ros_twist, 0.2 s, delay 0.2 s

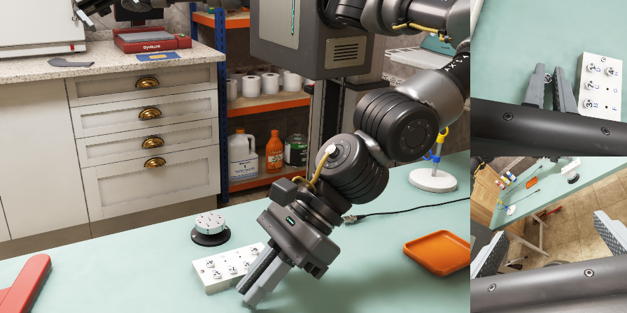R 539 -68 1109, -23 90 -37, 93 9 -37, 110. L 516 632 825, 70 0 -72, 0 -100 0, 12. Camera 712 1038 1224, -36 -84 -41, -91 40 -1

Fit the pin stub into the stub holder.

right_twist: {linear: {x: 0.000, y: 0.000, z: 0.000}, angular: {x: 0.00, y: 0.00, z: 0.00}}
right_gripper: {position: 0.110}
left_twist: {linear: {x: -0.005, y: -0.016, z: 0.093}, angular: {x: 0.00, y: 0.01, z: 0.04}}
left_gripper: {position: 0.000}
